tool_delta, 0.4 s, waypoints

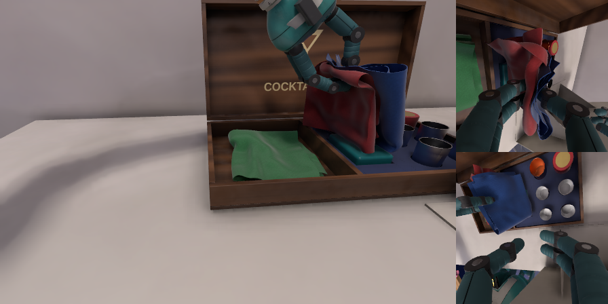R 312 -26 277, -30 95 2, 95 30 -6, 22, tips 0 -20 146, 12 19 146, -12 20 147. L 174 59 346, 71 70 7, 70 -72 7, 0, tips 0 10 146, 12 -7 147, -12 -7 147. Base. Head 3 29. Camera 203, 0 48 88, 100 0 0

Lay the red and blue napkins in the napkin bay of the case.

R500500500500500500499t500500500i500500500m500500500 L500484498t500474486i500520490m500521490 B500500500
